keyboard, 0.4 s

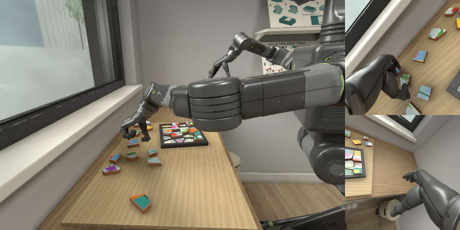R 264 140 1067, 0 100 0, -81 1 59, 96, tips 15 -12 123, 21 106 124, 4 106 125, -13 107 122, -28 104 102. L -152 321 667, 0 100 0, 94 0 -33, 31, tips 16 -15 107, 16 -78 108, 6 -44 74, -10 -40 66, -22 -39 59. Base. Camera 395, -1 31 95, 100 3 0

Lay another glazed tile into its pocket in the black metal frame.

R> s1 L> a45 f18 s80 e6
